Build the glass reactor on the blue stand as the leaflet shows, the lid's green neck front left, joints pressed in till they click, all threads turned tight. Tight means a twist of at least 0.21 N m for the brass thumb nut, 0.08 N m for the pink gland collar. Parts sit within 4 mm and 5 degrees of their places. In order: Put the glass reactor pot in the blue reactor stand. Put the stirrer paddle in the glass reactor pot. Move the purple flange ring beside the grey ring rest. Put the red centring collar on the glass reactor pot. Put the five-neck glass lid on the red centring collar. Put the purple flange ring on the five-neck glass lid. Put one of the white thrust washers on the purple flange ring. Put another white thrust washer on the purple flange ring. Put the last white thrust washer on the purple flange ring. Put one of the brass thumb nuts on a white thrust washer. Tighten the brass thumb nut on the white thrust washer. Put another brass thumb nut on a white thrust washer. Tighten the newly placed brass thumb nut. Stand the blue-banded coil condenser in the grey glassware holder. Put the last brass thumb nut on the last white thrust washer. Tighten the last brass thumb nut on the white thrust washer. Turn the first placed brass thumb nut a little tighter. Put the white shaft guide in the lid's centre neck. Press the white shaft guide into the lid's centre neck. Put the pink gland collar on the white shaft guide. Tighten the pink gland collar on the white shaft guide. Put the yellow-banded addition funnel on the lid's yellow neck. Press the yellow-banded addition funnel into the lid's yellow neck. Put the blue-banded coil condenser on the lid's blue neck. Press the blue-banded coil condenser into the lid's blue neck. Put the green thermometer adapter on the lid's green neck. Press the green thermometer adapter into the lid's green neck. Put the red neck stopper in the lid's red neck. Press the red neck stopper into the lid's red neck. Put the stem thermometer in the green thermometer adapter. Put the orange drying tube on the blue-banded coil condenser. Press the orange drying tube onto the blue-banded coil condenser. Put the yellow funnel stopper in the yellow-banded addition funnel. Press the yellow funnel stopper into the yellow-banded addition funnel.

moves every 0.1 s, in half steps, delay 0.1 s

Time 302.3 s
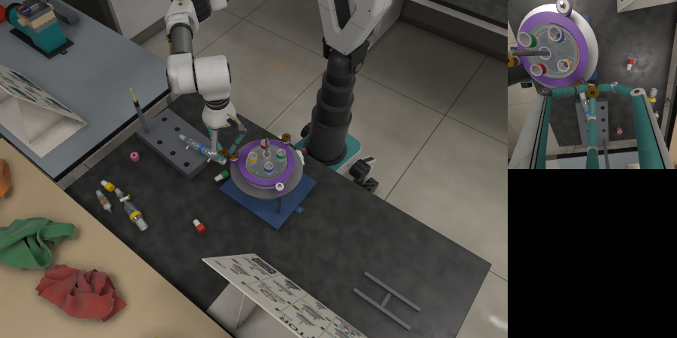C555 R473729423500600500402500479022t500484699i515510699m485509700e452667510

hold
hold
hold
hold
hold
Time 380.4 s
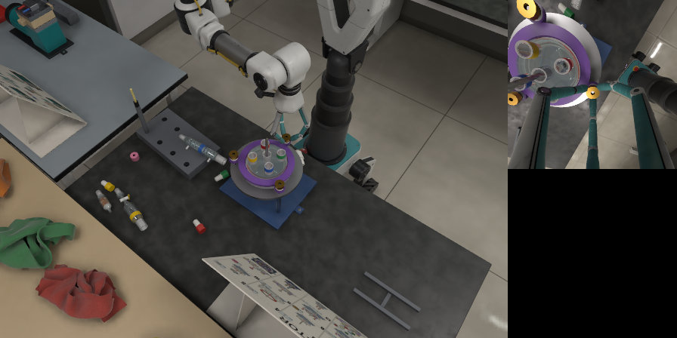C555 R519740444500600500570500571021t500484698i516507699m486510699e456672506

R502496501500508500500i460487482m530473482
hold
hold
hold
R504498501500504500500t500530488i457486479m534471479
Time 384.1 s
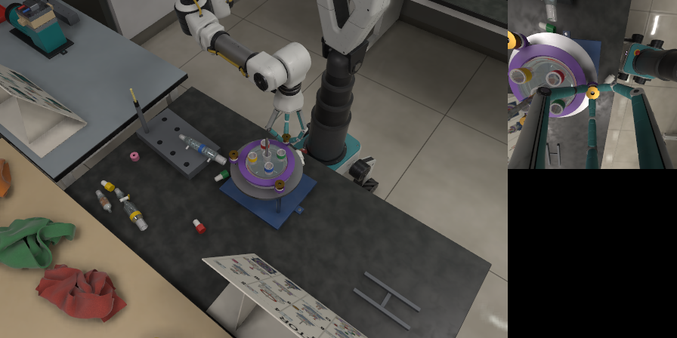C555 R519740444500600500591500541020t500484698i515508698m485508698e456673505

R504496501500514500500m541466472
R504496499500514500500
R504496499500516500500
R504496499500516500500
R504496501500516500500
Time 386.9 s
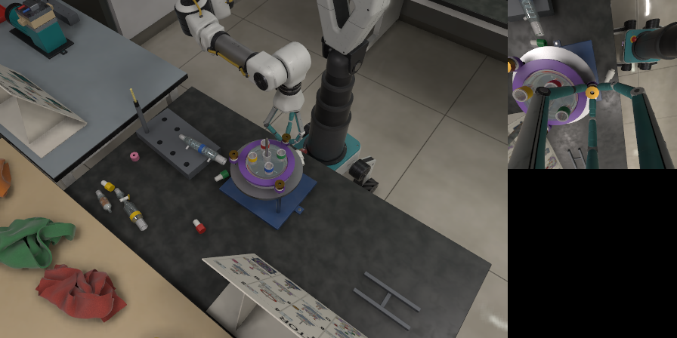C555 R519739444500600500599500516026t500481699i517509699m483510699e456674505

Rt500498500i502501500m498501500
Rt500498500i502501500
Rt500499500
Rt500499500i502501500m498501500
Rt500498501i502502501
hold
Rt500498501m499501501
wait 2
R502488500
R502474500
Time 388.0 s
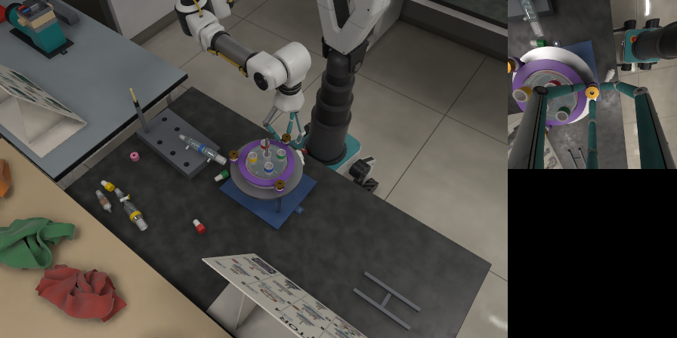C555 R519739444500600500599500516035t500476699i521512700m479512700e456674506

R502448500
R504432499
R504430499
R502440500
R502460500
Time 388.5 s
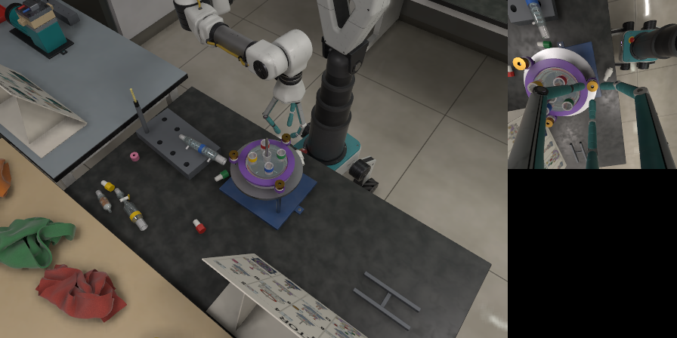C555 R519728444500600500599500516035t500476699i521512700m479512700e456668505

hold
hold
hold
hold
B499501500
B494506500
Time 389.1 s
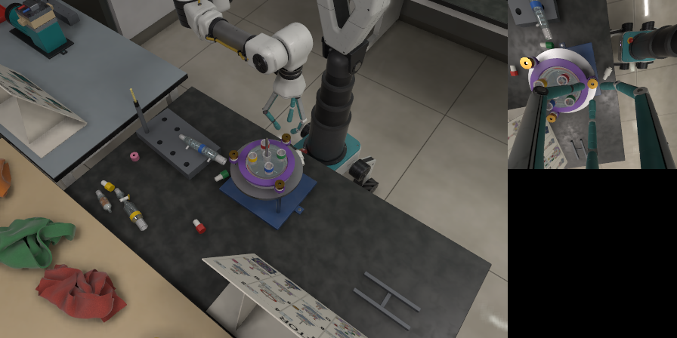C555 R519726444500600500599500516035t500476699i521512700m479512700e456667504

B483515500
B472526500
B464534500
B459538500
B458537500
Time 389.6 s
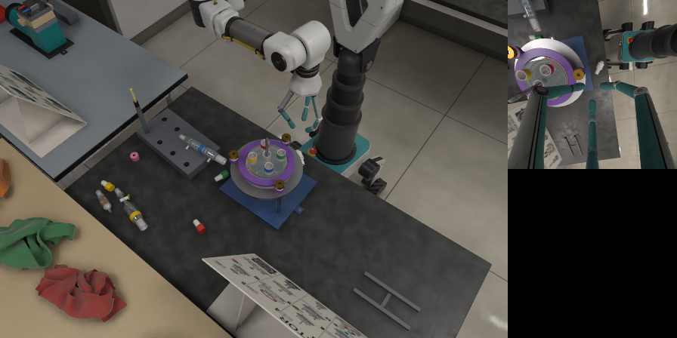C555 R536726444500600500599500516035t500476699i521512700m479512700e478667503

B462533500
B470526500
B481516500
R493498506 B492506500
hold
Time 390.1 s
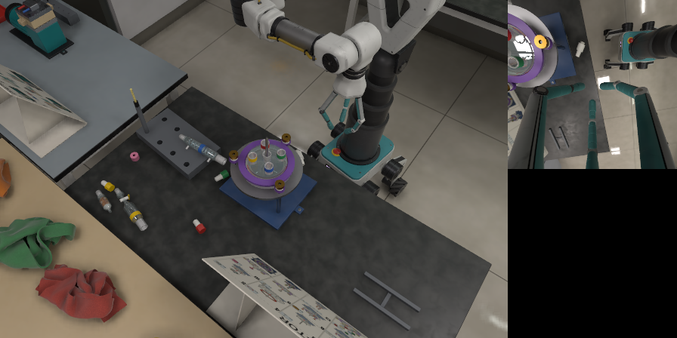C555 R559726443500600500599500516035t500476699i521512700m479512700e494667505

hold
hold
hold
hold
hold
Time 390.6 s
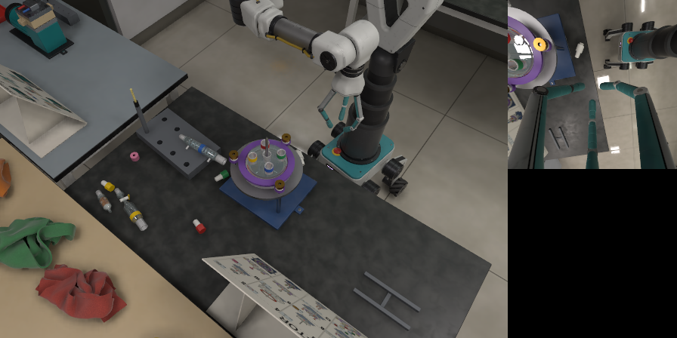C555 R557726444500600500599500516035t500476699i521512700m479512700e494667505

hold
hold
hold
R497506505496500499500t500503500i498499500m503498500
R491518513491498498500t500505499i493496498m507496498
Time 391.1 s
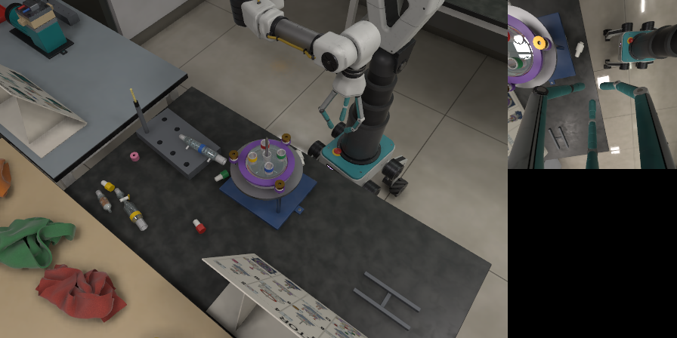C555 R557726444500600500599500516035t500477699i520512700m479512700e494667505

R480538526483498496500t500502500i498499500m502499500
R466558539471496493500
R452582555460494489500
R441602568450492488500
R434616576443492487500
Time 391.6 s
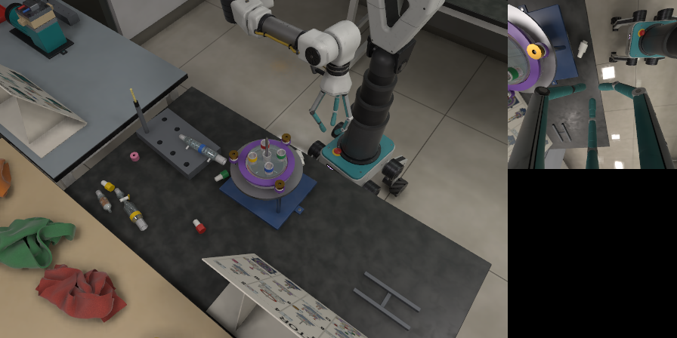C555 R550738450506598480598498519030t500479699i518511699m482511700e483677526

R433622580441492488500
R433620580441492488500
R437616577444492489500e519546769
R446600567451494494500
R458582554460496496500
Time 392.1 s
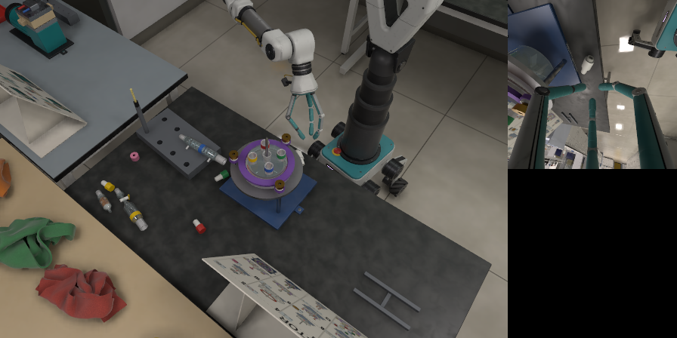C555 R537761462516582445597498525030t500479699i518511699m482511700e481692577

R475560531472498497500
R486544512483498498500
R499532494
R505526486
R505516486
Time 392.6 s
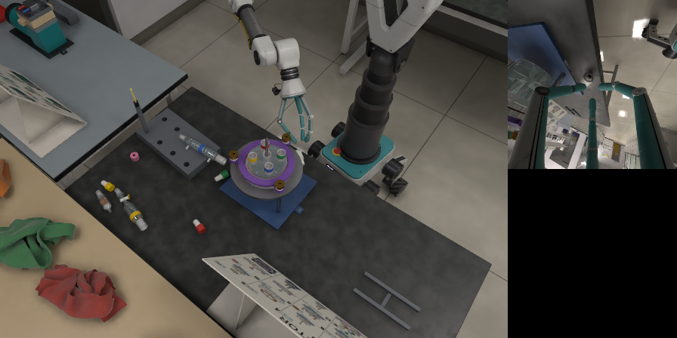C555 R534770464518574436596500527030t500479699i518511699m482511700e485694589

hold
hold
hold
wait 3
Rt500491501i494497501m506496501
hold
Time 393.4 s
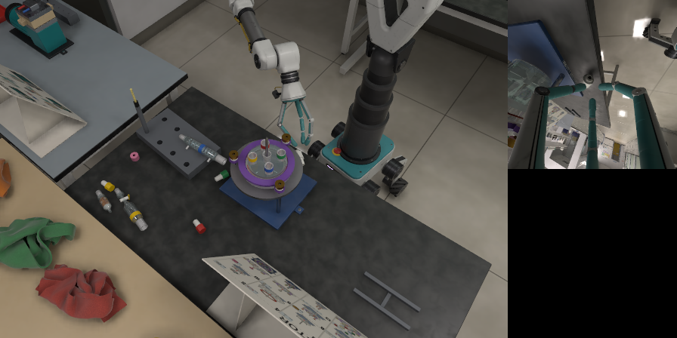C555 R534771463518574436596500526030t500479699i518511700m482511700e485695588

Rt500491500i494496500m507496500
Rt500492500i493496499m507496499
Rt500492499
Rt500491499
Rt500493500
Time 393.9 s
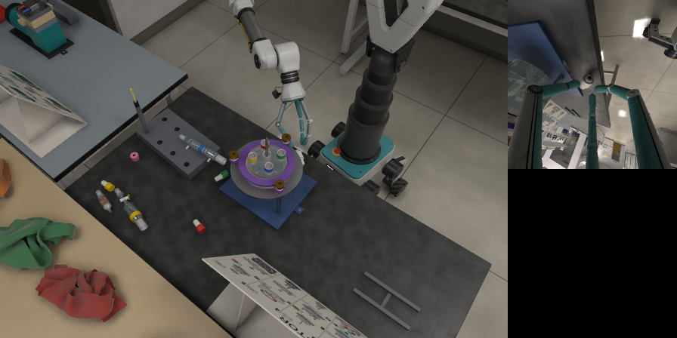C555 R534771464518574436596500526024t500463700i508505699m492505700e485695588

Rt500496500
hold
hold
R504510491
R506522482500502500500
R510532473
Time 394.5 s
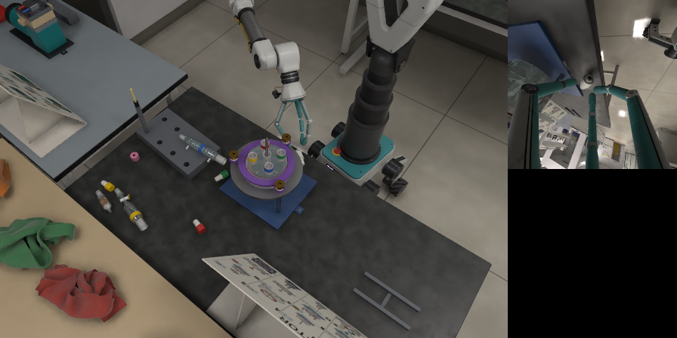C555 R534772463518574436596500526027t500458699i507505699m492504700e485696587

R511536469
R512532472
R509526477
R507514486
R504506493
